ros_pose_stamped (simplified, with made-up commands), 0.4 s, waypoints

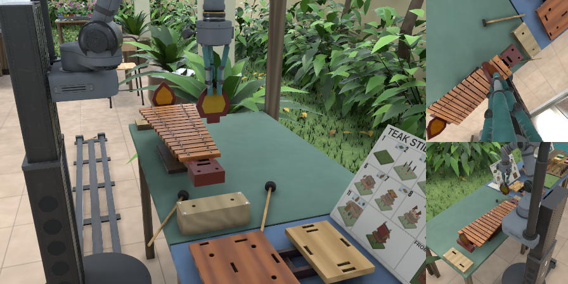R 422 -233 325, 0 0 -100, 0 -100 0, 16. Base. Camera 84 -1299 614, 28 88 -38, 95 -30 0
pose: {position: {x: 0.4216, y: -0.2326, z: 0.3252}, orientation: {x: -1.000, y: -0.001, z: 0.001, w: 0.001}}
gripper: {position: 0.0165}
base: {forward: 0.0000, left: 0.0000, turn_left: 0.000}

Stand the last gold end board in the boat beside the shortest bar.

pose: {position: {x: 0.3811, y: -0.2876, z: 0.2569}, orientation: {x: -1.000, y: 0.000, z: 0.000, w: -0.002}}
gripper: {position: 0.0077}
base: {forward: 0.0000, left: 0.0002, turn_left: 0.000}
